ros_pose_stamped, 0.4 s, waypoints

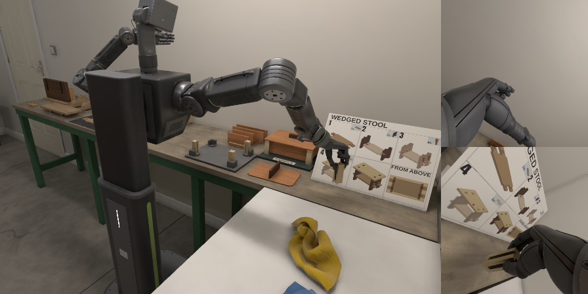R 333 -650 144, -10 -39 -91, 79 -59 17, 18, tips 14 21 104, 20 52 106, 5 52 105, -8 36 47, -18 35 43. L 436 250 564, 38 -92 -9, -92 -39 1, 81, tips 13 10 103, 18 -89 104, 3 -89 105, -11 -90 102, -24 -88 86. Base. Camera -702 -812 617, 77 51 -39, 55 -83 0
right_pose: {position: {x: 0.3329, y: -0.6502, z: 0.1442}, orientation: {x: 0.883, y: 0.421, z: -0.133, w: 0.160}}
right_gripper: {position: 0.0181}
right_thumb: {thumb_x: 0.0135, thumb_y: 0.0214, thumb_z: 0.1044}
right_index: {index_x: 0.0204, index_y: 0.0521, index_z: 0.1057}
right_middle: {middle_x: 0.0053, middle_y: 0.0521, middle_z: 0.1053}
right_ring: {ring_x: -0.0083, ring_y: 0.0357, ring_z: 0.0473}
right_little: {little_x: -0.0184, little_y: 0.0347, little_z: 0.0431}
left_pose: {position: {x: 0.4355, y: 0.2501, z: 0.5637}, orientation: {x: 0.615, y: -0.406, z: 0.561, w: 0.376}}
left_gripper: {position: 0.0806}
left_thumb: {thumb_x: 0.0127, thumb_y: 0.0103, thumb_z: 0.1033}
left_index: {index_x: 0.0178, index_y: -0.0890, index_z: 0.1043}
left_middle: {middle_x: 0.0033, middle_y: -0.0895, middle_z: 0.1053}
left_ring: {ring_x: -0.0106, ring_y: -0.0901, ring_z: 0.1021}
left_little: {little_x: -0.0236, little_y: -0.0879, little_z: 0.0857}
base: {forward: 0.0000, left: 0.0000, turn_left: 0.000}

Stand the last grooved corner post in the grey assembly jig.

right_pose: {position: {x: 0.3540, y: -0.5032, z: 0.1434}, orientation: {x: 0.737, y: 0.630, z: -0.121, w: 0.214}}
right_gripper: {position: 0.0034}
right_thumb: {thumb_x: 0.0147, thumb_y: 0.0335, thumb_z: 0.1014}
right_index: {index_x: 0.0192, index_y: 0.0453, index_z: 0.1037}
right_middle: {middle_x: 0.0049, middle_y: 0.0469, middle_z: 0.1031}
right_ring: {ring_x: -0.0084, ring_y: 0.0350, ring_z: 0.0479}
right_little: {little_x: -0.0181, little_y: 0.0347, little_z: 0.0432}
left_pose: {position: {x: 0.4356, y: 0.2501, z: 0.5637}, orientation: {x: 0.615, y: -0.406, z: 0.561, w: 0.376}}
base: {forward: 0.0000, left: 0.0002, turn_left: 0.000}
